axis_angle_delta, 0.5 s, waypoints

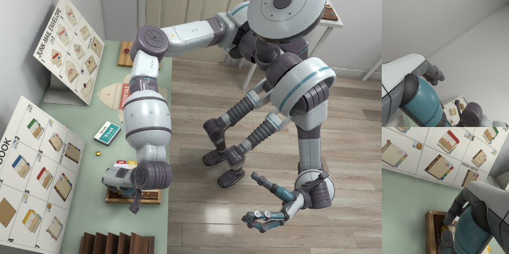R 832 141 833, 0 0 -100, 53 -85 0, 3, tips 22 40 134, 27 71 136, 9 56 79. L 516 418 1033, 65 -76 8, -75 -65 -13, 119, tips 21 13 152, 30 -130 154, 6 -130 154. Base. Camera 928 509 1773, -41 -42 -81, -84 52 15

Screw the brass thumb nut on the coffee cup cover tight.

right position: 0.0 0.0 0.0; rotation: -0.14 -0.14 -0.98 2.0; gripper: 0.0; thumb: 0.1 0.4 -0.1; index: 0.0 -0.4 -0.2; middle: 0.0 0.0 0.0
left position: 0.0 0.0 0.0
base: 0.0 0.0 0.0
